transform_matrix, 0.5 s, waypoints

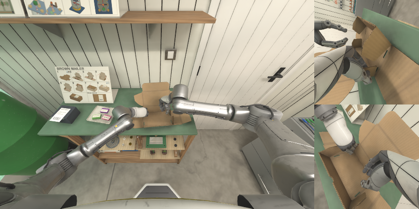R 594 -53 116, -10 -6 -99, 82 56 -12, 22, tips 15 31 134, 24 69 135, 7 69 135, -11 69 131. L 632 107 41, 65 5 -75, -7 100 0, 0, tips 18 -43 122, 20 -56 123, 7 -48 67, -11 -46 60. Base. Head 0 48. Camera 134 0 695, 67 0 -74, 0 -100 0
right matrix: -0.566 0.818 -0.105 0.594 0.825 0.563 -0.057 -0.053 0.013 -0.118 -0.993 0.116; gripper: 0.022; thumb: 0.015 0.031 0.134; index: 0.024 0.069 0.135; middle: 0.007 0.069 0.135; ring: -0.011 0.069 0.131
left matrix: -0.753 -0.072 0.654 0.632 -0.056 0.997 0.046 0.107 -0.656 -0.002 -0.755 0.041; gripper: 0.000; thumb: 0.018 -0.043 0.122; index: 0.020 -0.056 0.123; middle: 0.007 -0.048 0.067; ring: -0.011 -0.046 0.060
base: 0.000 0.000 0.000
head: 0.000 0.837

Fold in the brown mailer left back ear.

right matrix: -0.795 0.586 -0.154 0.589 0.605 0.747 -0.277 -0.076 -0.047 -0.314 -0.948 0.119; gripper: 0.002; thumb: 0.016 0.043 0.131; index: 0.024 0.063 0.134; middle: 0.007 0.065 0.134; ring: -0.011 0.067 0.131
left matrix: -0.754 -0.073 0.653 0.633 -0.055 0.997 0.047 0.108 -0.655 -0.001 -0.756 0.038; thumb: 0.023 -0.057 0.116; index: 0.021 -0.048 0.119; middle: 0.007 -0.049 0.067
